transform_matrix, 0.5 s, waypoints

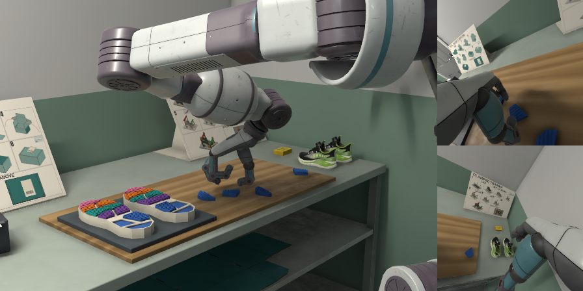R 652 -184 332, 0 0 -100, 100 0 0, 119, tips 21 -14 152, 30 130 154, 6 130 155. L 585 215 42, -1 0 -100, -50 -86 0, 28, tips 24 -25 133, 25 -91 135, 9 -55 92. Base. Camera -872 719 539, 92 -30 -24, -31 -95 0
right matrix: 0.000 1.000 0.000 0.652 1.000 0.000 -0.001 -0.184 -0.001 0.000 -1.000 0.332; gripper: 0.119; thumb: 0.021 -0.014 0.152; index: 0.030 0.130 0.154; middle: 0.006 0.130 0.155
left matrix: 0.865 -0.502 -0.006 0.585 -0.502 -0.865 -0.001 0.215 -0.005 0.004 -1.000 0.042; gripper: 0.028; thumb: 0.024 -0.025 0.133; index: 0.025 -0.091 0.135; middle: 0.009 -0.055 0.092
base: 0.000 0.000 0.000

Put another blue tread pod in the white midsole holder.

right matrix: 0.000 1.000 0.001 0.651 1.000 0.000 0.000 -0.183 0.000 0.001 -1.000 0.333
left matrix: 0.875 -0.484 -0.004 0.586 -0.484 -0.875 -0.002 0.212 -0.002 0.004 -1.000 0.039
